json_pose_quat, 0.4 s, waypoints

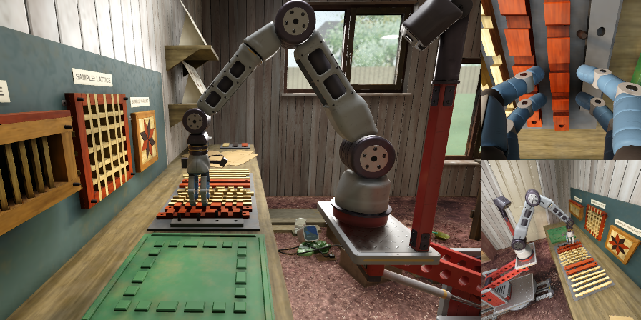R 795 -23 924, 0 0 -100, -3 100 0, 36, tips 18 -26 147, 18 26 147, -18 26 147, -18 -26 147. Camera 657 808 1245, 1 -97 -23, -100 -1 0
{"arm": {"position": [0.795, -0.023, 0.924], "rotation": [0.002, -0.013, 1.000, -0.002], "gripper": 0.036, "thumb": [0.018, -0.026, 0.147], "index": [0.018, 0.026, 0.147], "middle": [-0.018, 0.026, 0.147], "ring": [-0.018, -0.026, 0.147]}}

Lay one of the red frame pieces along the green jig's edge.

{"arm": {"position": [0.794, -0.022, 0.885], "rotation": [-0.003, -0.013, 1.000, 0.003]}}
